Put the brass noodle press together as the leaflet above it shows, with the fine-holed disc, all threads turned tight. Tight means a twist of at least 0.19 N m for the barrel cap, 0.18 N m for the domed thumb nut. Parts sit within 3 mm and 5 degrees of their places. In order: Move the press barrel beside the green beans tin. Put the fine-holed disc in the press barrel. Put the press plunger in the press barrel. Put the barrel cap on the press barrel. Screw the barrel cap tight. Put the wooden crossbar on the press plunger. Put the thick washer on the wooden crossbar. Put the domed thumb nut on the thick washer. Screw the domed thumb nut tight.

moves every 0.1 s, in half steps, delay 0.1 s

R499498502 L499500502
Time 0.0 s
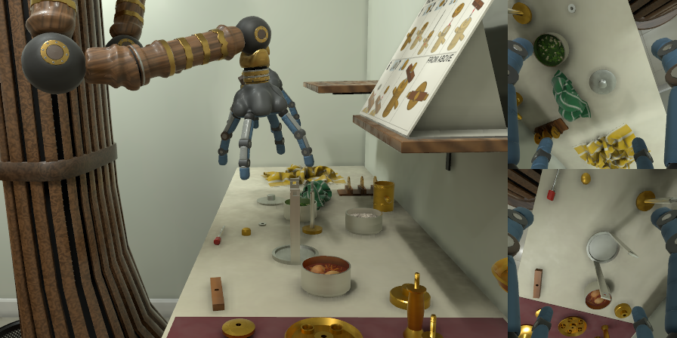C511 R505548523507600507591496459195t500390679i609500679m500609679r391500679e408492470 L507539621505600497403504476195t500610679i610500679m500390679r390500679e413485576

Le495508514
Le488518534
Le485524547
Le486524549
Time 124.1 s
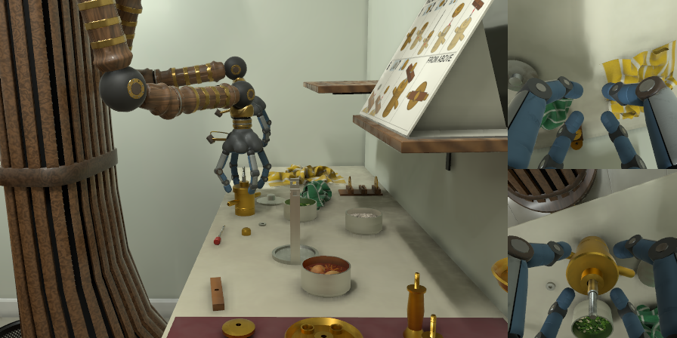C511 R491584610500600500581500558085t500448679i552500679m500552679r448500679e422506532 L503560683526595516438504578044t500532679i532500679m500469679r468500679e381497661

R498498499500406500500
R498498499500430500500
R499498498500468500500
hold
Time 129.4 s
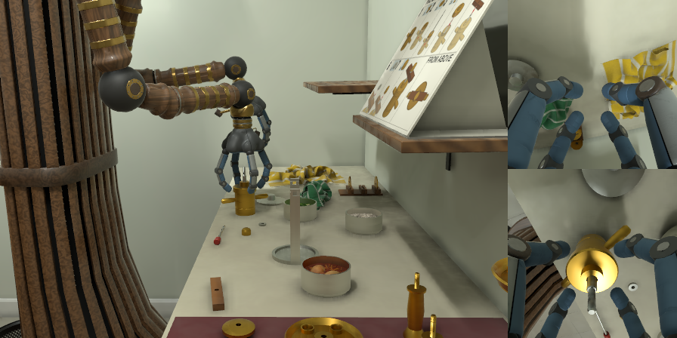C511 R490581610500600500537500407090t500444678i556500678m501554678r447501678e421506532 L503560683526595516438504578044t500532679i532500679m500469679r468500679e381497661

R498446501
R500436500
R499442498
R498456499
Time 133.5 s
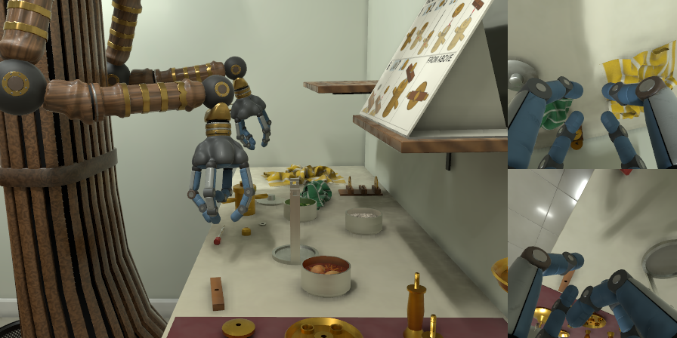C511 R480580503503597474598492481040t500470679i475500626m500530679r455500679e381501482 L503560683526595516438504578044t500532679i532500679m500469679r468500679e381497661

R495542386489470507500e485484458
R495540396491470506500e489484459
R496536412491474506500e493486465
R496532429493480504500
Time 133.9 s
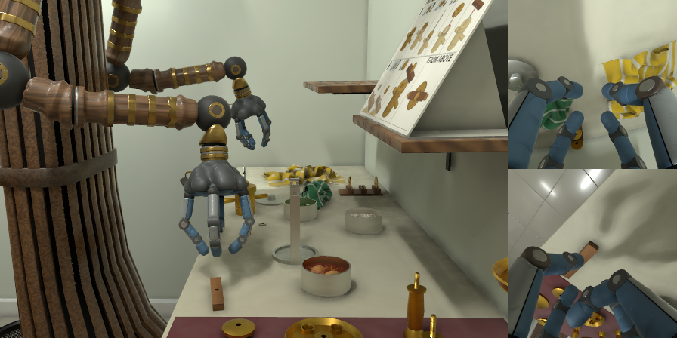C511 R479589479503595469600498504040t500470679i475500626m500530679r455500679e379498474 L503560683526595516438504578044t500532679i532500679m500469679r468500679e381497661

R497526449496488501500
R498518468498494501500
R497512482
R497506490
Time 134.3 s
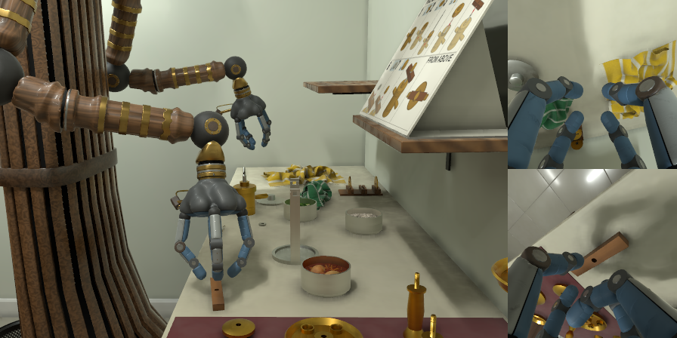C511 R479594468504594467599500513040t500470679i475500626m500530679r455500679e379497472 L503560683526595516438504578044t500532679i532500679m500469679r468500679e381497661

hold
R498500501
hold
R498500501
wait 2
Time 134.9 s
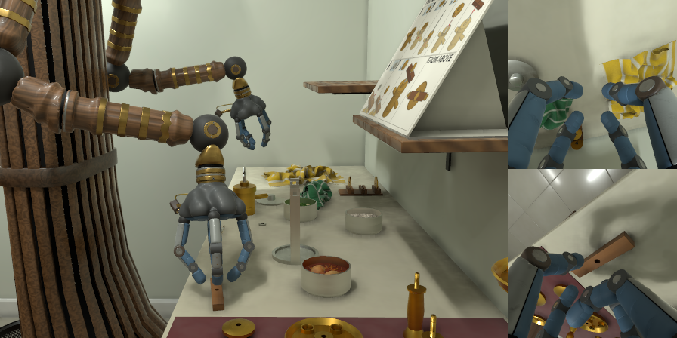C511 R479595467504594466599500512040t500470679i475500626m500530679r455500679e379497472 L503560683526595516438504578044t500532679i532500679m500469679r468500679e381497661

hold
R499500502
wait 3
R498504501
R498512501
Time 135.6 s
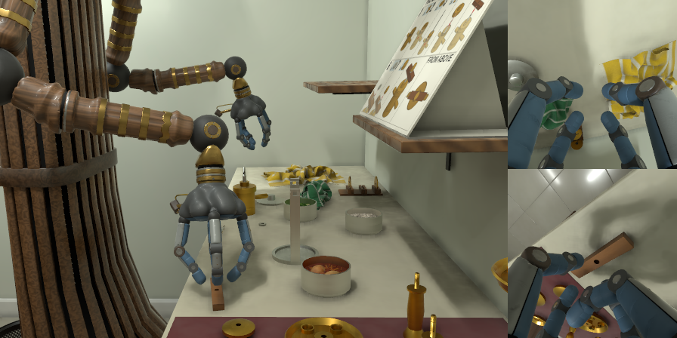C511 R479595468504594466599500512040t500470679i475500626m500530679r455500679e379497472 L503560683526595516438504578044t500532679i532500679m500469679r468500679e381497661

R499520502
R501524502
R500522500
R498516499
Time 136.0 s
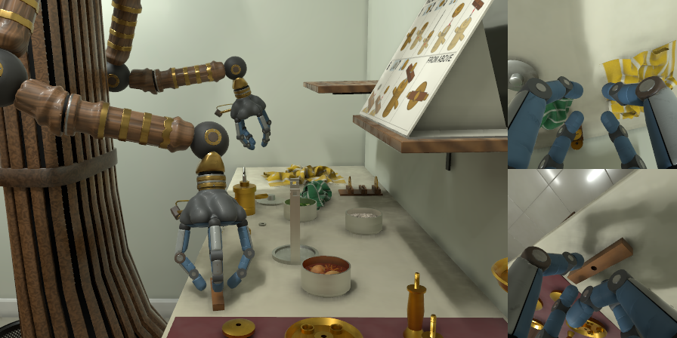C511 R479600468504594466599500512040t500470679i475500626m500530679r455500679e380498473 L503560683526595516438504578044t500532679i532500679m500469679r468500679e381497661

R498510501
R498506501
hold
hold
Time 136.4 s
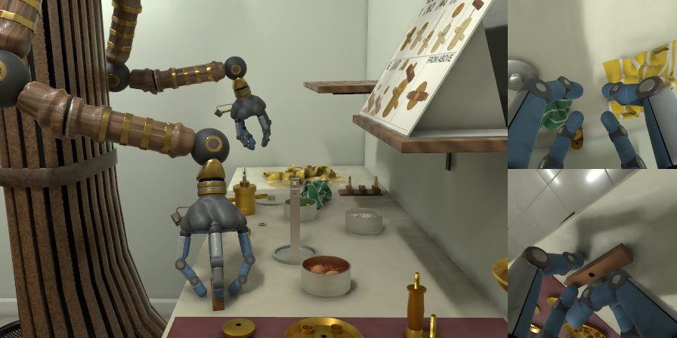C511 R479602468504594466599500512040t500471679i475500626m500530679r455500679e381499474 L503560683526595516438504578044t500532679i532500679m500469679r468500679e381497661

Rt500503501m500497500
hold
hold
Rt500503501
R500502500499500498500t500503501
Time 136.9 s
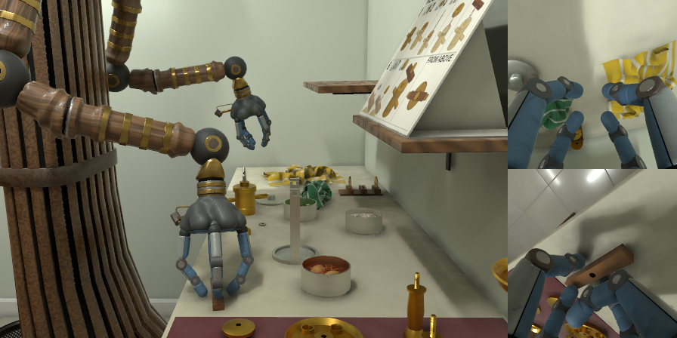C511 R479602468504594466599500512034t500473679i475500626m500527679r455500679e381499474 L503560683526595516438504578044t500532679i532500679m500469679r468500679e381497661

Rt500503501
Rt500503501
Rt500504500
Rt500505499
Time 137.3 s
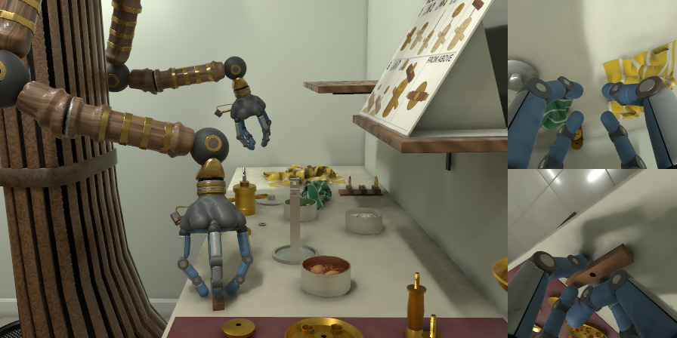C511 R478602468504594466599500512031t500477681i475500626m500527679r455500679e381499474 L503560683526595516438504578044t500532679i532500679m500469679r468500679e381497661

Rt500508497
Rt500508496
Rt500504497
Rt500499499
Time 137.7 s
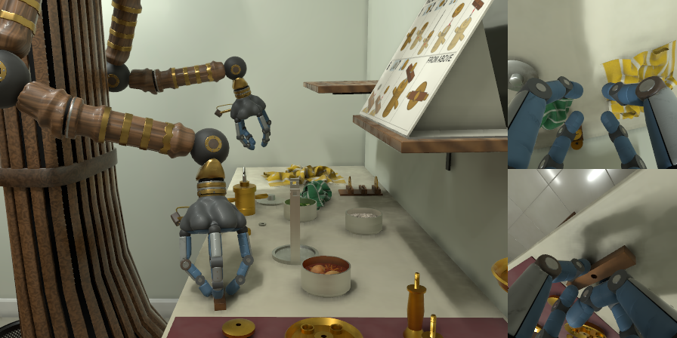C511 R479602468504594466599500512021t500485677i475500626m500526678r455500679e381499474 L503560683526595516438504578044t500532679i532500679m500469679r468500679e381497661

Rt500494502
hold
hold
Rt500497502
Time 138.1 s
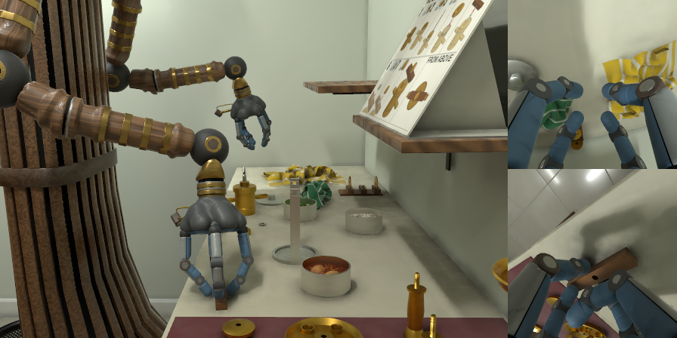C511 R479602468505594466599500512026t500481679i475500626m500526679r455500679e380498474 L503560683526595516438504578044t500532679i532500679m500469679r468500679e381497661

Rt500497502
hold
Rt500496502
hold
Rt500496502
Rt500495502
hold
Rt500496501
hold
Rt500498500
Rt500499500
Rt500501501
Rt500502501
R500498500t500503501m500499501e505498495
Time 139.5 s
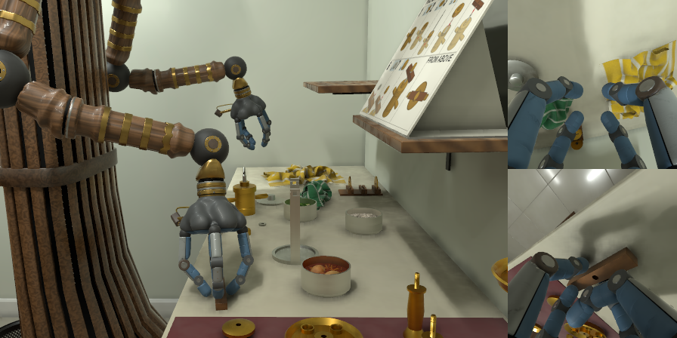C511 R479602468504594466599500512026t500480679i475500626m500526679r455500679e380498474 L503560683526595516438504578044t500532679i532500679m500469679r468500679e381497661

R506498500m500499500
R508498500t500501500
R506500500t500498500
hold
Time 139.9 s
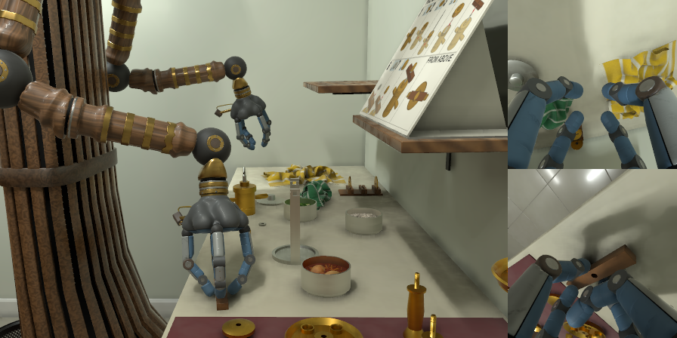C511 R480602468504594466599500512024t500482679i475500626m500525679r455500679e382499474 L503560683526595516438504578044t500532679i532500679m500469679r468500679e381497661

Rt500497499
Rt500497499
hold
Rt500500501
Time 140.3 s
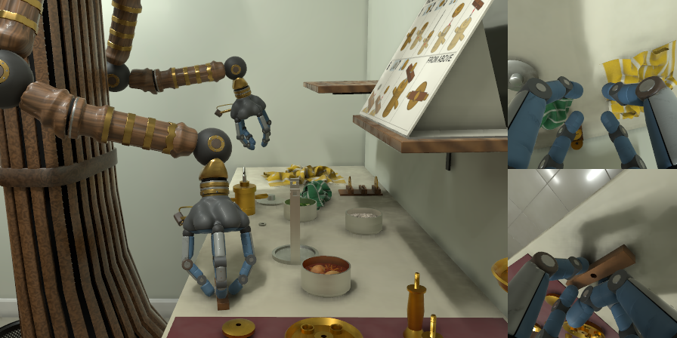C511 R480602468504594466599500512027t500478678i475500626m500525679r455500679e382499474 L503560683526595516438504578044t500532679i532500679m500469679r468500679e381497661

Rm500496500
Rt500502500
Rt500502500
Rt500503499m500496500
Rt500501500m500496500
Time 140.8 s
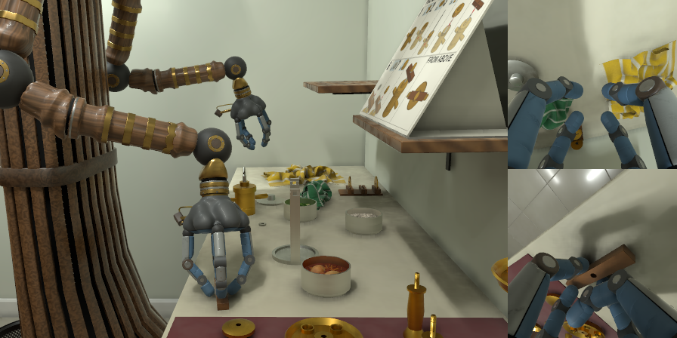C511 R480602468504594466599500512021t500481679i475500626m500522679r455500679e382499474 L503560683526595516438504578044t500532679i532500679m500469679r468500679e381497661

Rm500496500
Rt500499500m500496500
Rm501496500
Rt500499499
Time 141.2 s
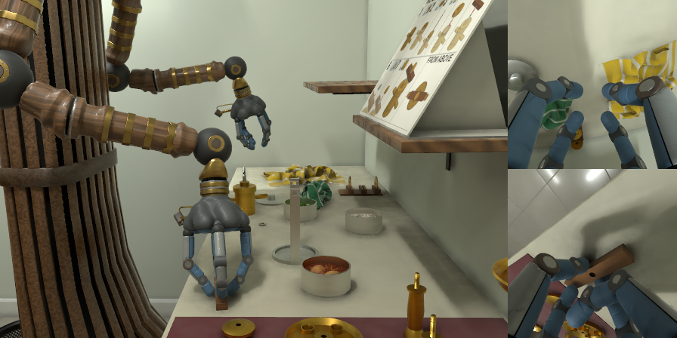C511 R480602468505594466599500512020t500479679i475500626m500519680r455500679e382499474 L503560683526595516438504578044t500532679i532500679m500469679r468500679e381497661

Rt500501499m501496500
Rt500503498m502496500
Rt500505498
Rt500507497m502496499
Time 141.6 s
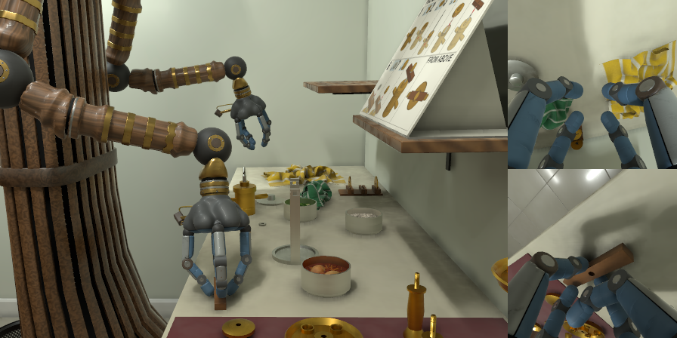C511 R481602468505594466599499512019t500479679i475500626m500517681r455500679e382499474 L503560683526595516438504578044t500532679i532500679m500469679r468500679e381497661

Rt500508497m503495498
Rt500509497
hold
R498500499
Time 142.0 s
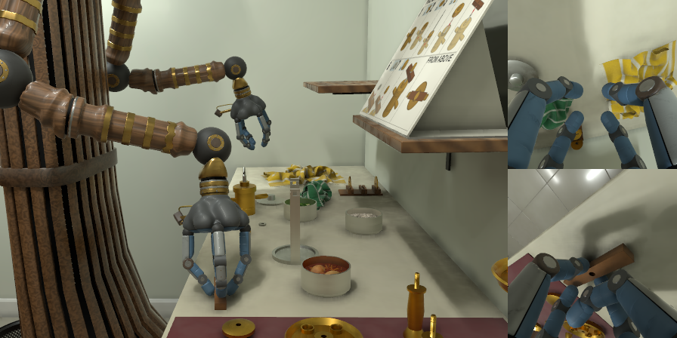C511 R480602468505594466599499512017t500481679i475500626m500518681r455500679e382499474 L503560683526595516438504578044t500532679i532500679m500469679r468500679e381497661

R498496499
R500486500t500506496
R500476500t500503497
R498474501t500500498m500493497
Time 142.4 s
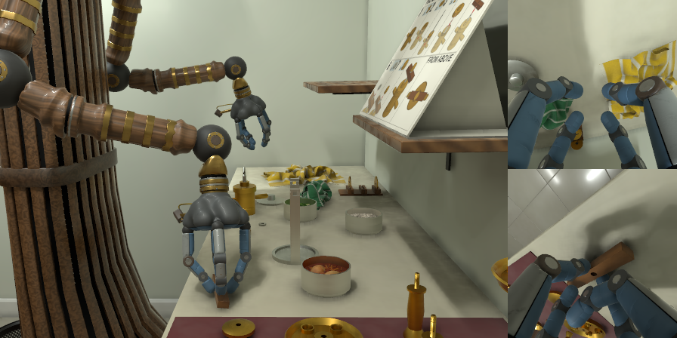C511 R481599468505594466599500512018t500482678i475500626m503520682r455500679e381498473 L503560683526595516438504578044t500532679i532500679m500469679r468500679e381497661

R496476499
R498484499
Rt500500501
Rt500501502m501495498
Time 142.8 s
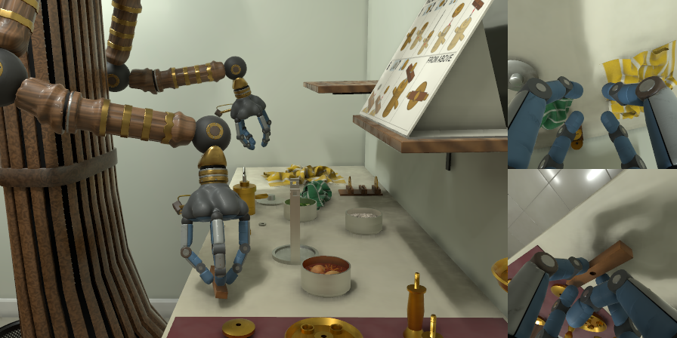C511 R480596468505594466599500512019t500480678i475500626m503518681r455500679e380498473 L503560683526595516438504578044t500532679i532500679m500469679r468500679e381497661

hold
Rt500505500
R499496502t500507497m501495498
R499492504t500507496m501495498
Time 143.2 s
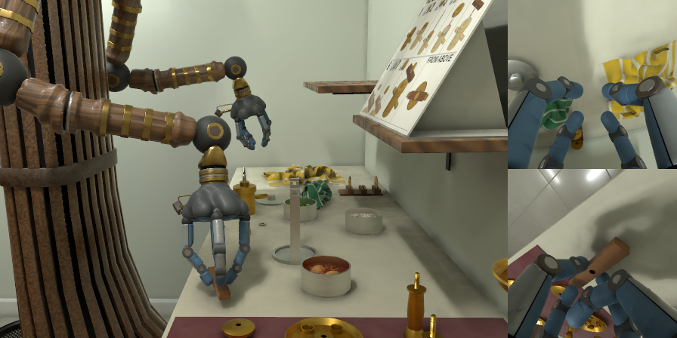C511 R480596468505594466599500512018t500480681i475500626m504518682r455500679e380498473 L503560683526595516438504578044t500532679i532500679m500469679r468500679e381497661

R499484513501498502500
R500476523502492501500
R501470545505482503500e500494484
R502464564507472504500e505492478
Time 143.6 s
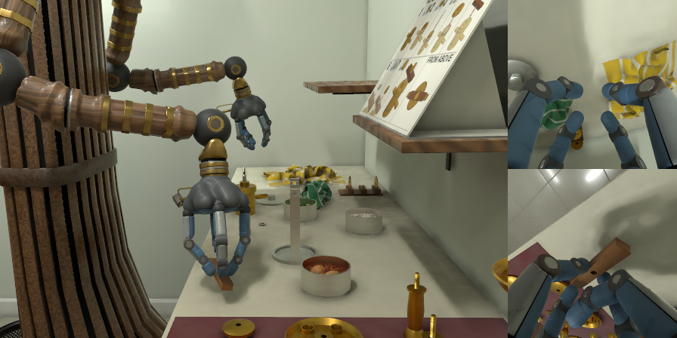C511 R481591474505595468598501519018t500481679i475500626m505519682r455500679e380497471 L503560683526595516438504578044t500532679i532500679m500469679r468500679e381497661

R505462583510464506500e509494479
R504464596512458507500e514496482
R506464602512456505500e520500489
R506466604512458505500e523502494
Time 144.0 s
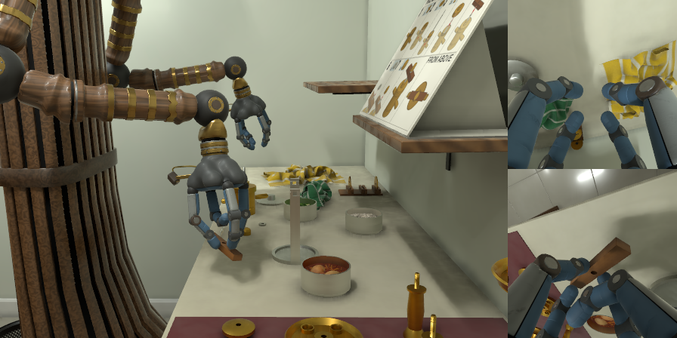C511 R482583494510597478588502548018t500481679i475500626m505519682r455500679e382496467 L503560683526595516438504578044t500532679i532500679m500469679r468500679e381497661

R505468606511460503500e529506501
R506468608511462501500e530508505
R507468606510464499500e532510510
R507470606508464500500e533512516
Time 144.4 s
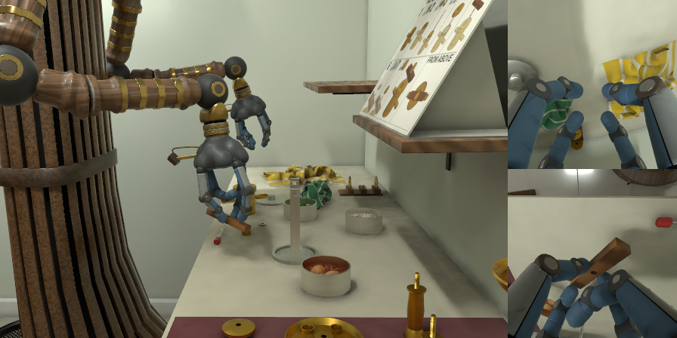C511 R484576518513598489570499572018t500481679i475500626m505519682r455500679e389498468 L503560683526595516438504578044t500532679i532500679m500469679r468500679e381497661

R505472606508464500500e535514522
R505470606508464498500e534514526
R505470606508464498500e533516531
R505472606507464496500e532516535
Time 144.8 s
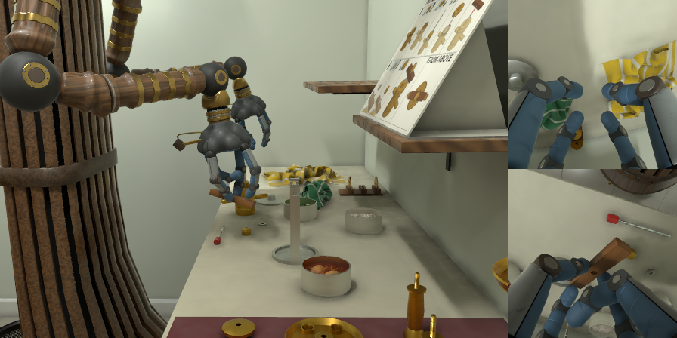C511 R486570542516599498547494588018t500481679i475500626m505519682r455500679e397501474 L503560683526595516438504578044t500532679i532500679m500469679r468500679e381497661

R505472606509464496500e531516539
R505472606509464494500e530516544
R505474606506462492500e529516548
R505476606506462492500e526514553
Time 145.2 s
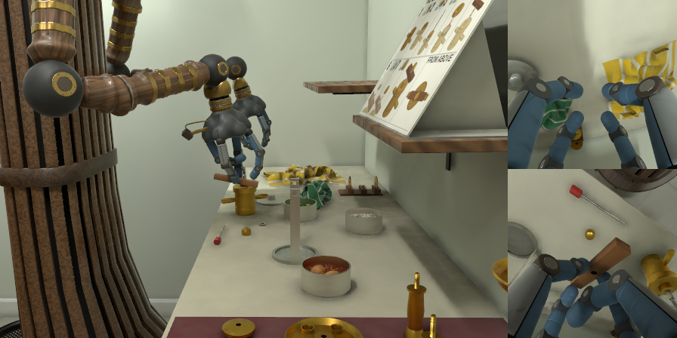C511 R487564567519598508520488597018t500482679i475500626m505519682r455500679e404505484 L503560683526595516438504578044t500532679i532500679m500469679r468500679e381497661

R507478606508462492500e522512554
R505478604508460490500
R504480600507458488500
R504484596507460486500e505508557
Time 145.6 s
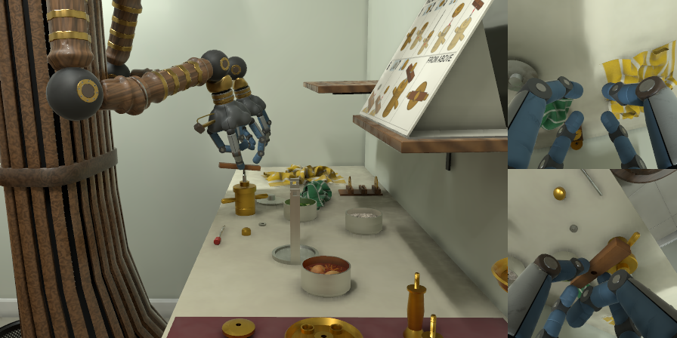C511 R489559590522596519488483598018t500482679i475500626m505519682r455500679e408507497 L503560683526595516438504578044t500532679i532500679m500469679r468500679e381497661

R503488584505466486500
R502492572505472488500
R500496554504480493500
R501500537503488495500
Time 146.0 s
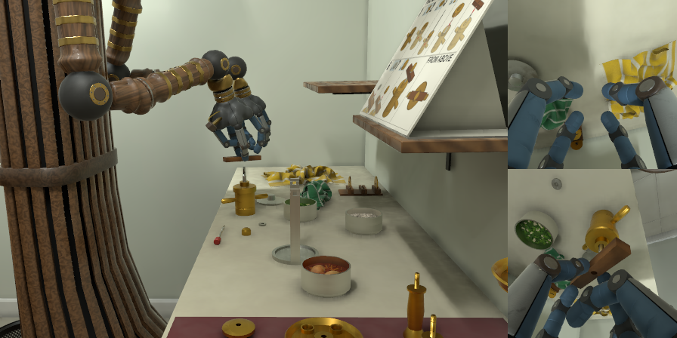C511 R490558607524593527466482592018t500482679i475500626m505519682r455500679e409508507 L503560683526595516438504578044t500532679i532500679m500469679r468500679e381497661

R499502521
R499502511
R497500505502500499500
hold
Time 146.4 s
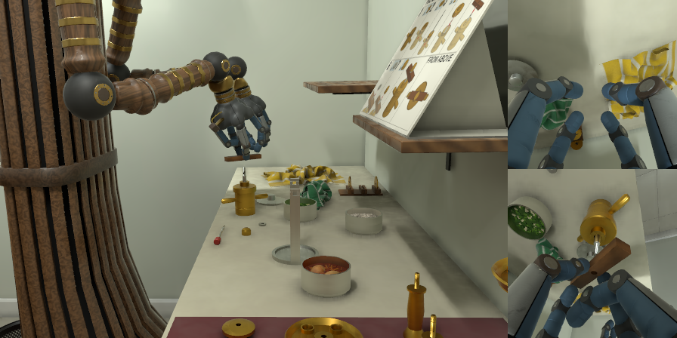C511 R491558611525593528464482591018t500482679i475500626m505519682r455500679e410508510 L503560683526595516438504578044t500532679i532500679m500469679r468500679e381497661

hold
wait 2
R499498496
hold
R497498497
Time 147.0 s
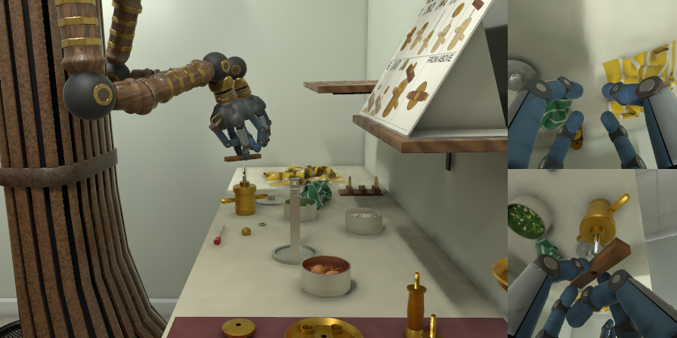C511 R491558611525593528464482591018t500482679i475500626m505519682r455500679e410508510 L503560683526595516438504578044t500532679i532500679m500469679r468500679e381497661

hold
hold
R498502499500502500500
R499506498502506499500
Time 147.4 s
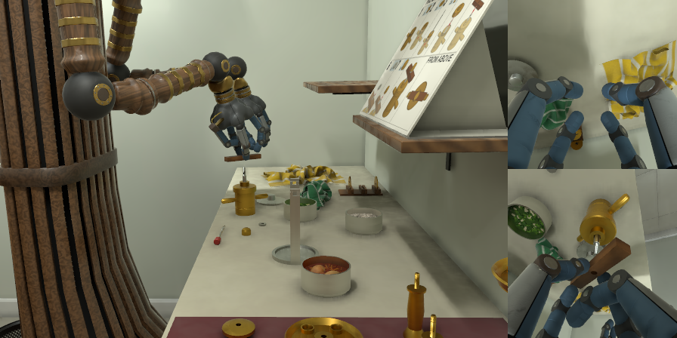C511 R491559611525593528464482592018t500482679i475500626m505519682r455500679e410508509 L503560683526595516438504578044t500532679i532500679m500469679r468500679e381497661

R499512498502510499500
R498514499502512501500
R498512499502510501500
R498510499502506499500
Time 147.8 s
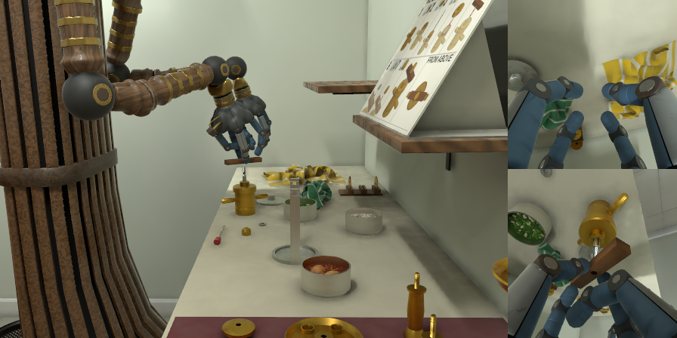C511 R491562611526592528472480594018t500482679i475500626m505519682r455500679e409508509 L503560683526595516438504578044t500532679i532500679m500469679r468500679e381497661

R498506499
R498504499
hold
hold
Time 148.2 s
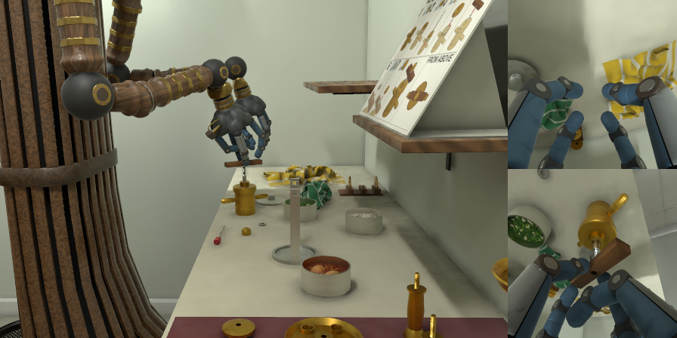C511 R491563611527592528472480594018t500482679i475500626m505519682r455500679e409508508 L503560683526595516438504578044t500532679i532500679m500469679r468500679e381497661

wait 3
R497500497
R497502497
R498504499
R498506499
R498506499
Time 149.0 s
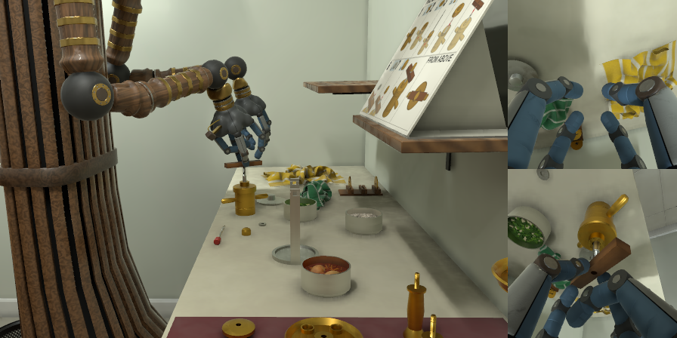C511 R491564611527592528472480594017t500482679i475500626m505519682r455500679e409508508 L503560683526595516438504578044t500532679i532500679m500469679r468500679e381497661

hold
R499504498t500498500
Rt500496500m500494498
Rt500496500m501494498
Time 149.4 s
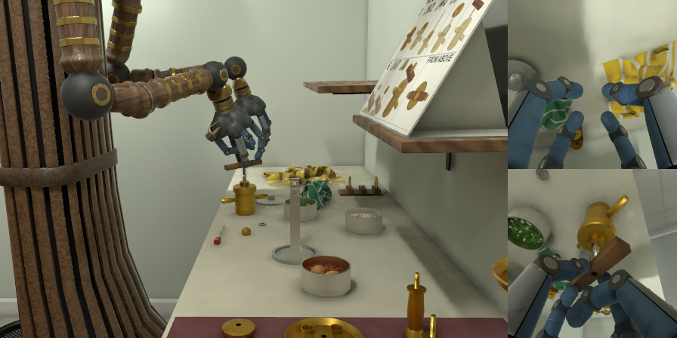C511 R491565610527592528472480594018t500480679i475500626m505518682r455500679e409508508 L503560683526595516438504578044t500532679i532500679m500469679r468500679e381497661

Rt500499499
Rt500503498
R498496499t500507498m501496499
R498494499
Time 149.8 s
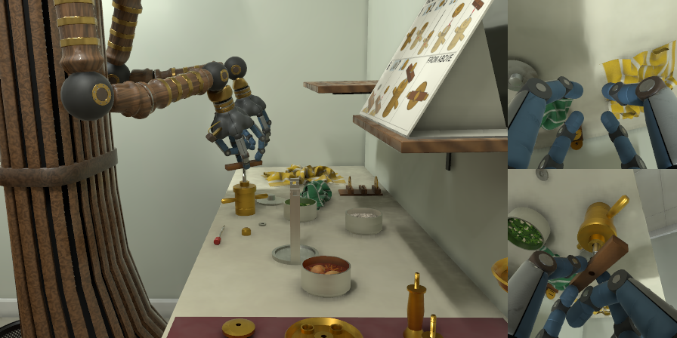C511 R491565611527592528473480594019t500478679i475500626m506516681r455500679e409508508 L503560683526595516438504578044t500532679i532500679m500469679r468500679e381497661

R498490499
R498486499
R498484499t500500501
R498482499t500499500m500494498
